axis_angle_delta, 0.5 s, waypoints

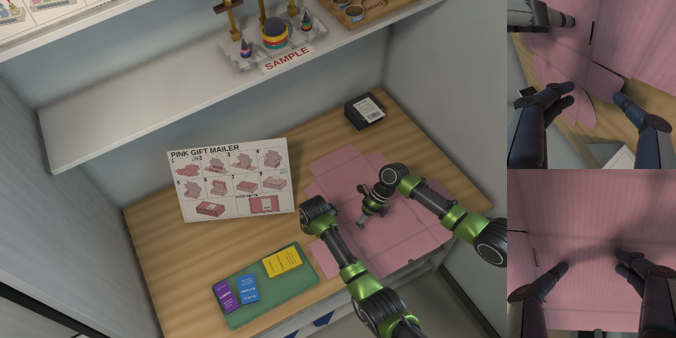R 696 25 19, 0 0 -100, 17 -98 0, 68, tips 0 -43 145, 12 42 146, -12 42 146. L 763 163 46, 25 -59 -77, -10 78 -62, 56, tips 0 40 146, 12 -33 147, -12 -33 147. Base. Camera 181 512 1411, 55 -13 -83, -42 -90 -14

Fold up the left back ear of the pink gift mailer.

right position: 0.0 -0.1 -1.0; rotation: 0.85 -0.03 0.53 0.6; gripper: 6.9; thumb: 0.0 -0.1 0.0; index: 0.0 0.0 0.0; middle: 0.0 -0.1 0.0
left position: 0.0 -1.8 2.9; rotation: -0.93 0.35 -0.08 0.6; gripper: 4.3; thumb: 0.0 -1.3 -0.2; index: 0.0 0.0 0.0; middle: 0.0 0.0 0.0
base: 0.0 0.0 0.0
